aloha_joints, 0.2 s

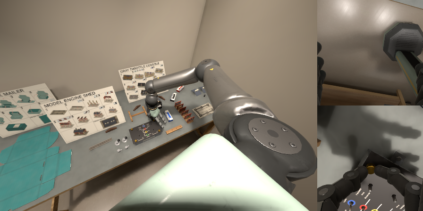R joints 84 44 -111 95 -66 -7 -65, 512 -270 60, 0 -1 -100, -90 -43 0, 8, tips 0 -12 144, 23 87 141, 0 13 146, -23 91 139. L joints 12 146 -26 128 -48 37 -146, 317 483 384, 0 0 -100, 0 -100 0, 126, tips 0 76 145, 23 -74 147, 0 -74 147, -23 -74 147. Torso joints 867. Base. Head -34 49. Camera 119 -45 741, 54 -37 -75, -57 -82 0
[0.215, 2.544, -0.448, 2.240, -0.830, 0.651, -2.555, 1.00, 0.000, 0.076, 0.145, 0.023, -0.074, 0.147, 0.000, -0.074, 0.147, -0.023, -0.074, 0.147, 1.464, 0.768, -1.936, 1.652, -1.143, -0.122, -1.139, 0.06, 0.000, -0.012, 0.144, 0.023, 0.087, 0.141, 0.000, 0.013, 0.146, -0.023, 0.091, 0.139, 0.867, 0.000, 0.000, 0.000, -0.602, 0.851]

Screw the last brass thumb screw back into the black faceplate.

[0.215, 2.545, -0.446, 2.239, -0.831, 0.653, -2.556, 1.00, 0.000, 0.076, 0.145, 0.023, -0.074, 0.147, 0.000, -0.074, 0.147, -0.023, -0.074, 0.147, 1.418, 0.772, -1.866, 1.641, -1.186, -0.143, -0.683, 0.00, 0.000, -0.004, 0.142, 0.023, 0.089, 0.139, 0.000, 0.001, 0.141, -0.023, 0.088, 0.140, 0.866, 0.000, 0.000, 0.000, -0.602, 0.851]
